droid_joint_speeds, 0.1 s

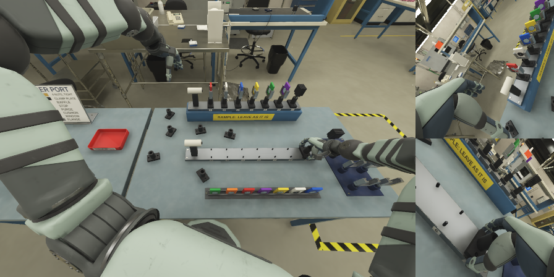R joints 120 15 -15 83 -30 -4 -29, 602 -294 28, 0 3 -100, 93 36 1, 57, tips 12 4 104, 20 73 105, 5 73 105, -9 36 47. L joints 158 28 13 86 30 -30 -34, 582 332 307, 1 0 -100, -100 0 -1, 81, tips 13 10 103, 18 -89 104, 3 -89 105, -11 -90 102. Torso joints 713. Base. Head 20 54. Camera 124 26 597, 56 20 -81, 34 -94 0

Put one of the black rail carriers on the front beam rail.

[0.00, 0.00, 0.00, 0.00, 0.00, 0.00, 0.00, 0.21, 0.005, -0.036, 0.000, 0.000, 0.032, 0.000, 0.000, 0.032, 0.000, 0.000, -0.005, 0.010, 0.00, 0.00, 0.00, 0.00, 0.00, 0.00, 0.00, 0.00, 0.000, 0.000, 0.000, 0.000, 0.000, 0.000, 0.000, 0.000, 0.000, 0.000, 0.000, 0.000, 0.000, 0.000, 0.000, 0.00, 0.00, 0.00]
